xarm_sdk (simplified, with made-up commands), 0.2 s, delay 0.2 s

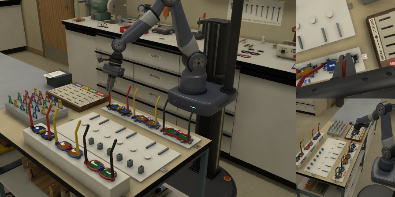R 466 -230 119, 35 0 -94, -1 -100 -1, 4. Base. Camera 1452 892 730, -69 -60 -41, -66 75 1
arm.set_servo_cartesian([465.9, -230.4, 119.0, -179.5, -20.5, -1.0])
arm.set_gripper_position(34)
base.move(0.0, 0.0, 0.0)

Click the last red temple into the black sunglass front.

arm.set_servo_cartesian([450.9, -253.4, 118.1, -179.7, -20.4, -1.0])
arm.set_gripper_position(3)
